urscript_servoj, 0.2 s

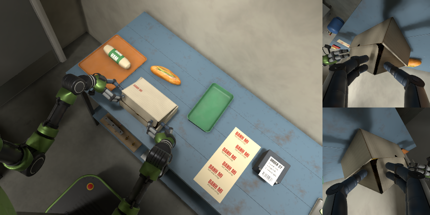R joints -11 -3 107 0 -51 -99, 576 -29 956, 41 74 -53, -72 62 30, 40, tips 0 -29 145, 12 28 147, -12 28 147. L joints 15 -4 112 21 -59 -126, 568 198 977, 44 -70 -55, 70 66 -28, 33, tips 0 25 144, 12 -25 146, -12 -25 146. Torso joints 687. Base. Camera 233 -238 2071, 35 21 -92, 66 -75 8
servoj([-0.1987, -0.0571, 1.8684, 0.0082, -0.8876, -1.7196]) # right
rq_move(174) # right
set_thumb([0.000, -0.029, 0.145]) # right
set_index([0.012, 0.028, 0.147]) # right
set_middle([-0.012, 0.028, 0.147]) # right
servoj([0.2550, -0.0692, 1.9520, 0.3727, -1.0299, -2.2024]) # left
rq_move(188) # left
set_thumb([0.000, 0.025, 0.144]) # left
set_index([0.012, -0.025, 0.146]) # left
set_middle([-0.012, -0.025, 0.146]) # left
set_torso([0.687])
set_base([0.000, 0.000, 0.0000])

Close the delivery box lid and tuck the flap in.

servoj([-0.2001, -0.0548, 1.8656, 0.0040, -0.8888, -1.7159]) # right
rq_move(178) # right
set_thumb([0.000, -0.028, 0.145]) # right
set_index([0.012, 0.028, 0.146]) # right
set_middle([-0.012, 0.026, 0.147]) # right
servoj([0.2042, -0.0399, 2.0343, 0.2881, -1.1064, -2.1449]) # left
rq_move(173) # left
set_thumb([0.000, 0.029, 0.146]) # left
set_index([0.012, -0.028, 0.147]) # left
set_middle([-0.012, -0.028, 0.147]) # left
